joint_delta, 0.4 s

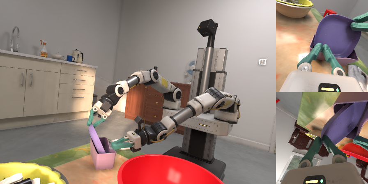R joints 15 63 22 53 -6 20 -67, 756 -195 580, 74 14 -66, -61 56 -56, 0. L joints -3 78 33 56 -17 -22 160, 729 -85 522, 86 -45 -25, -46 -89 0, 0. Torso joints 253. Camera 1200 315 774, -82 -57 -7, -58 81 12

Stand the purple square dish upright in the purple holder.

R435373384751497219534499 L500501500499500501500500
